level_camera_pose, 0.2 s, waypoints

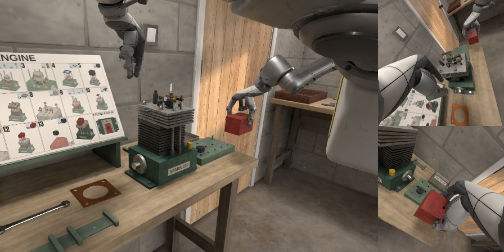R 213 248 920, 0 100 0, -74 0 67, 58, tips 13 14 134, 26 88 135, 7 88 135, -11 47 60. L -143 64 663, 0 100 0, -21 0 -98, 9, tips 16 -33 134, 17 -68 135, 7 -47 80, -11 -44 72. Base. Camera 422, 2 29 96, 100 -6 0
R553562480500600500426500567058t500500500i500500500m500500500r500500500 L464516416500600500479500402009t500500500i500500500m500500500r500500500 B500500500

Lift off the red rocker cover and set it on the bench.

R555569481500600500427500568044t502530494i498484498m500484497r499499500 L468515421500600500463500407009r500500499
